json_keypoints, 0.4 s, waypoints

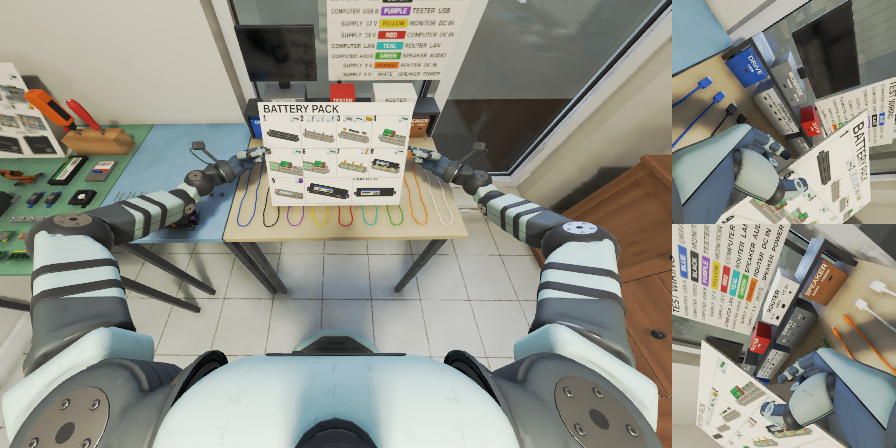R 659 -225 160, 15 94 31, 87 2 -50, 18, tips 12 18 104, 13 61 106, 5 37 62, -8 34 55. L 654 204 168, 19 -94 28, -86 -3 51, 18, tips 12 -18 105, 13 -61 106, 5 -37 63, -8 -34 55. Base. Head 0 58. Camera 124 0 609, 53 0 -85, 0 -100 0
{"right": {"points": [641.1, -337.8, 123.1, 642.8, -225.5, 169.5, 675.7, -224.6, 150.7], "thumb": [12.2, 18.1, 104.5], "index": [12.7, 60.5, 105.6], "middle": [4.8, 36.5, 62.0], "ring": [-8.3, 33.8, 55.4]}, "left": {"points": [630.8, 316.6, 134.4, 637.7, 203.4, 178.0, 670.3, 204.4, 158.9], "thumb": [12.5, -18.3, 104.8], "index": [12.6, -61.0, 105.8], "middle": [5.5, -36.5, 62.6], "ring": [-8.2, -34.1, 55.4]}, "base": [0.0, 0.0, 0.000], "head": [-0.001, 1.014]}

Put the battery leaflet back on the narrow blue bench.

{"right": {"points": [649.2, -304.2, 127.7, 651.3, -191.9, 174.0, 683.7, -191.0, 155.3], "thumb": [12.4, 18.4, 104.5], "index": [12.5, 60.6, 105.6], "middle": [4.7, 36.5, 62.0], "ring": [-8.3, 33.9, 54.9]}, "left": {"points": [635.2, 292.1, 136.8, 641.8, 179.0, 180.6, 674.6, 179.9, 161.7], "thumb": [12.6, -18.3, 104.8], "index": [12.5, -61.1, 105.8], "ring": [-8.2, -34.1, 55.5]}, "base": [0.0, 0.1, 0.000]}
